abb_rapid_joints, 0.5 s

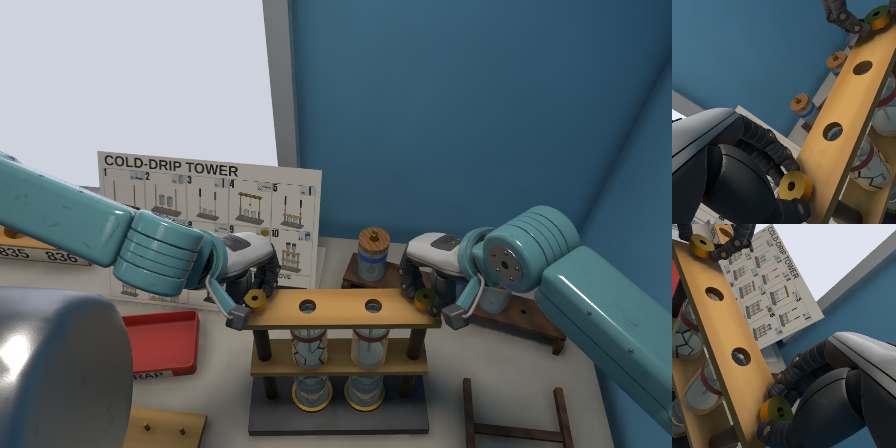R joints 125 78 -112 120 97 -57 3, 438 -292 309, -1 0 -100, 78 63 -1, 22, tips 16 28 124, 24 64 125, 6 66 125. L joints 116 9 -97 113 69 -76 90, 408 -66 310, 0 0 -100, -94 34 0, 22, tips 15 -27 124, 24 -65 125, 6 -64 124. Torso joints 333. Base. Camera 15 -220 894, 68 8 -73, 12 -99 1
T_ROB_R: MoveAbsJ [125.4,78.3,-111.8,120.3,96.8,-56.5,2.9], vmax, fine, tool0;
T_ROB_R: g_MoveTo 21.8;
T_ROB_R: Set_thumb [16.0,28.4,124.3];
T_ROB_R: Set_index [23.6,64.3,124.9];
T_ROB_R: Set_middle [6.4,66.1,125.3];
T_ROB_L: MoveAbsJ [115.7,8.7,-97.1,113.1,68.7,-76.4,89.8], vmax, fine, tool0;
T_ROB_L: g_MoveTo 22.0;
T_ROB_L: Set_thumb [14.5,-27.4,123.9];
T_ROB_L: Set_index [23.8,-65.0,125.1];
T_ROB_L: Set_middle [6.1,-63.8,124.5];
Set_torso [332.9];
Set_base [0.0,0.0,0.0];

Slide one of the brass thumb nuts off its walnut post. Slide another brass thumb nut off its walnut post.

T_ROB_R: MoveAbsJ [125.4,75.0,-113.0,111.2,115.2,-58.9,-27.9], vmax, fine, tool0;
T_ROB_R: g_MoveTo 7.7;
T_ROB_R: Set_thumb [15.3,42.1,120.3];
T_ROB_R: Set_index [22.9,60.9,124.0];
T_ROB_R: Set_middle [6.0,60.4,122.5];
T_ROB_L: MoveAbsJ [117.4,7.2,-97.3,112.2,70.4,-78.3,93.7], vmax, fine, tool0;
T_ROB_L: g_MoveTo 7.4;
T_ROB_L: Set_thumb [16.6,-38.3,120.9];
T_ROB_L: Set_index [22.8,-60.1,123.4];
T_ROB_L: Set_middle [6.0,-59.7,123.5];
Set_base [0.1,0.0,0.0];
